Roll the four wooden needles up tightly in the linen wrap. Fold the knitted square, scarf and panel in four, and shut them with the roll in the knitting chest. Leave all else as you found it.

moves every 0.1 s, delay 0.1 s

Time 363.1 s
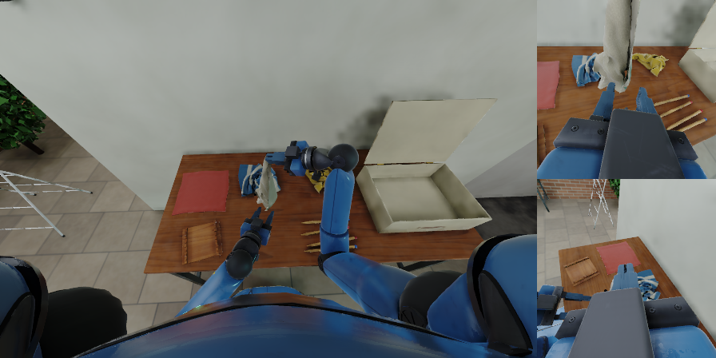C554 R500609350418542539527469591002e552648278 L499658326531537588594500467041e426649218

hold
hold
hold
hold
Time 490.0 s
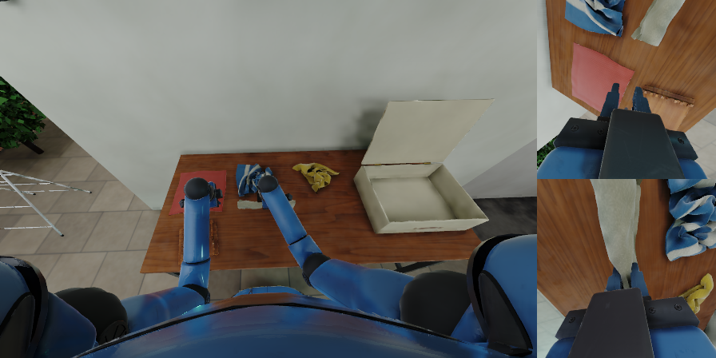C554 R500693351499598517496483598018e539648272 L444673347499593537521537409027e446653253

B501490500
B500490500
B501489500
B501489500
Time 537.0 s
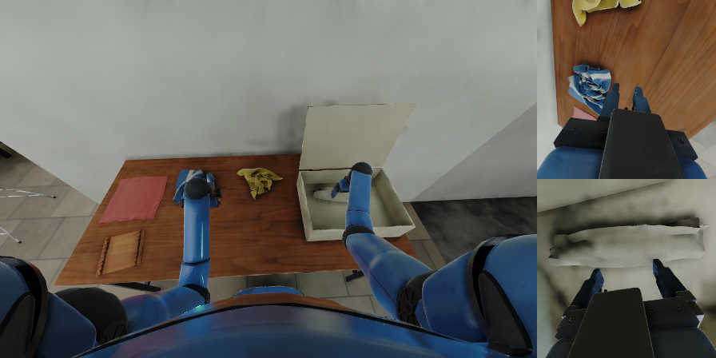C554 R597703373499600507600501505090e572637295 L444673347498593537521537409027e446653254

R499502513497500500500
R499504507
R500503502
hold
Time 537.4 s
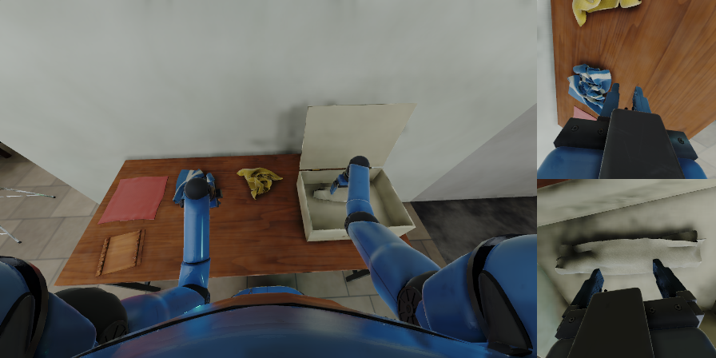C554 R597704377499600503600501505090e573632300 L444673347498593537521537409027e446653253

hold
R500499500
hold
hold
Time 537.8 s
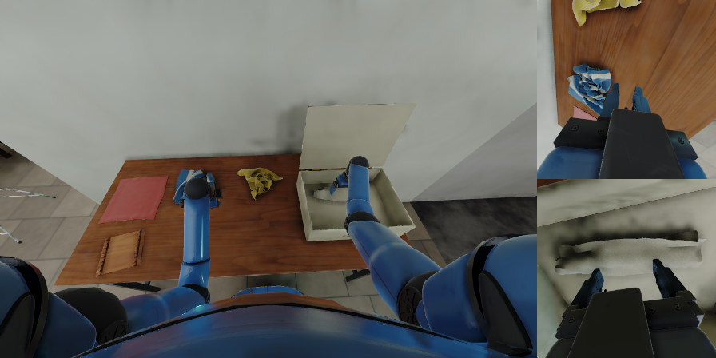C554 R597704377499600503600501505090e573632300 L444673347498593537521537409027e446653253

R502504495
R504508490
R505510488
R504510490
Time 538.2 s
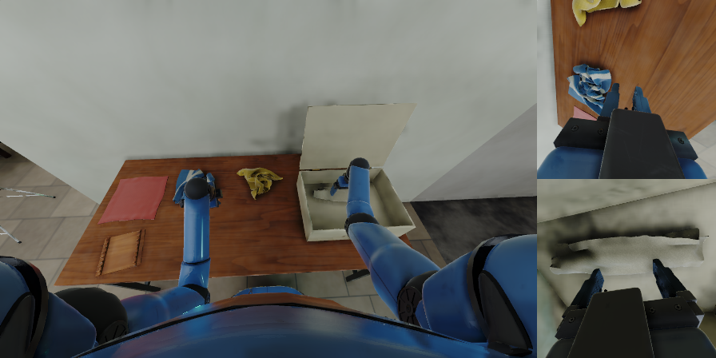C554 R598706375499600503600501505090e573634297 L444673347498593537521537409027e446653253

R502508494
R501507498
R500505499
R500503500
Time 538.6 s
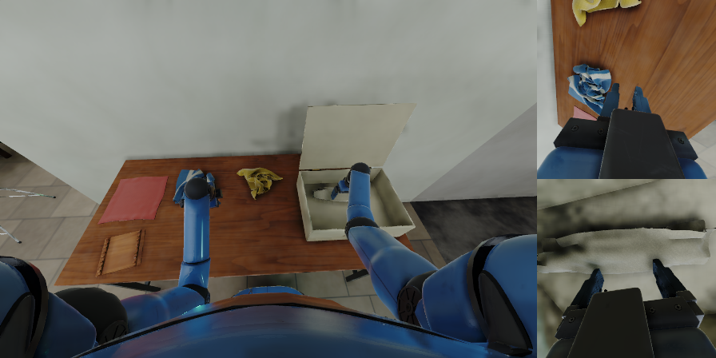C554 R599710373499600503600501505090e573635297 L444673347498593537521537409027e446653253

hold
hold
R500500501
R499500502
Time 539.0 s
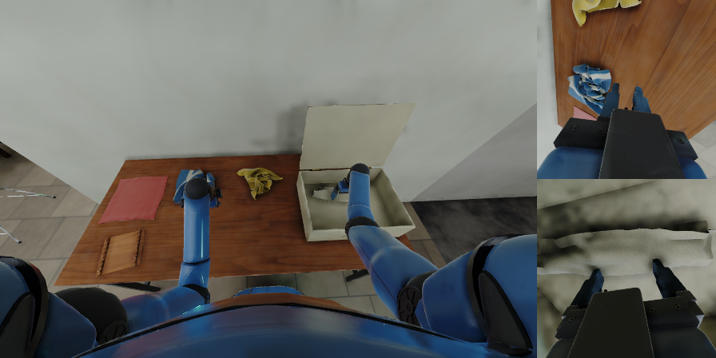C554 R599711373499600504600501505090e573635297 L444673347498593537521537409027e446653253

R499500503
R500500504
R500499506
R500499506
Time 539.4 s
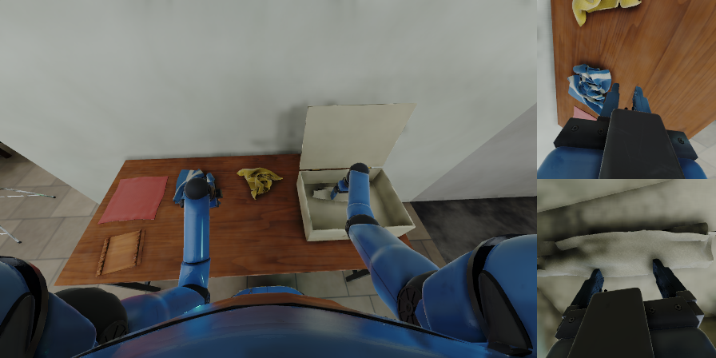C554 R599711374499600503600501505090e574633299 L444673347498593537521537409027e446653253

R499499506
R499499506
R500500506
R500500506
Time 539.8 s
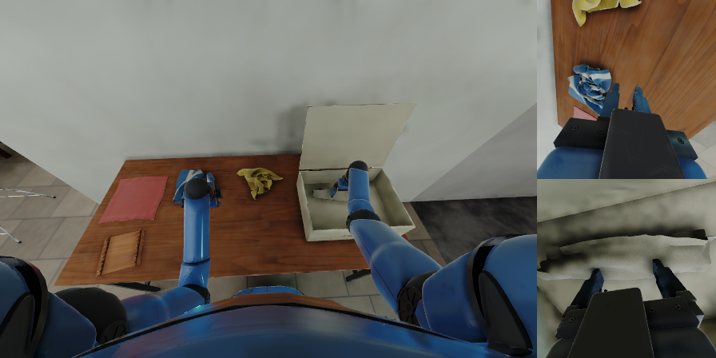C554 R599711377499600503600501505090e574630302 L444673347498593537521537409027e446653253

R500499506
R499500505
R500500506
R500499506
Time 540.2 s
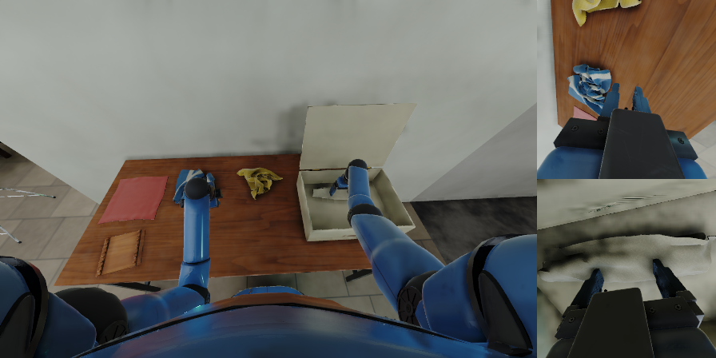C554 R598711380499600503600501505090e575626306 L444673347498593537521537409027e446653253

R500499505
R500500505
R500500504
R500499503
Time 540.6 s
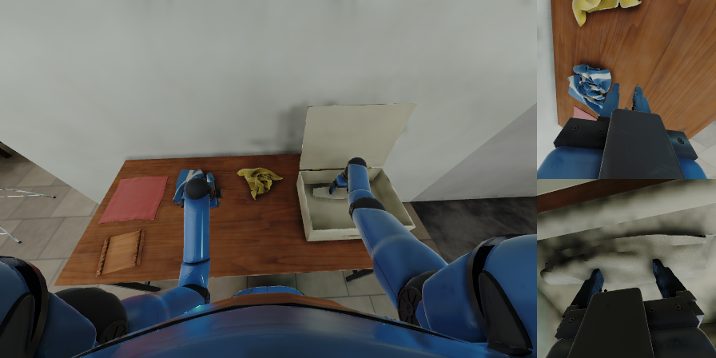C554 R598711382499600503600501505090e576623309 L444673347498593537521537409027e446653253

hold
hold
hold
R500495500
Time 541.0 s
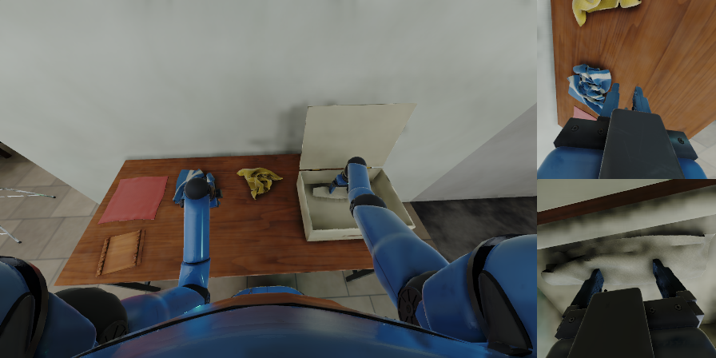C554 R598711382499600504600501505090e576622310 L444673347498593537521537409027e446653253

R500488499
R500482498500499500500
R500478498500498500500
R501481498500493500500
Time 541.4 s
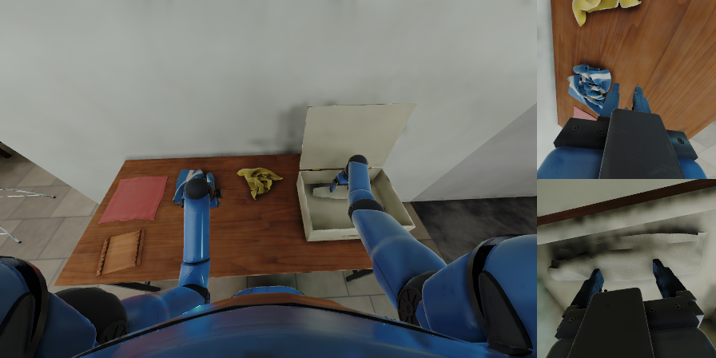C554 R598705382499600504600501506090e575627306 L444673347498593537521537409027e446653253

R501487498500487500500
R501494498500485499500
R502498499500484499500
R502499498500483500500
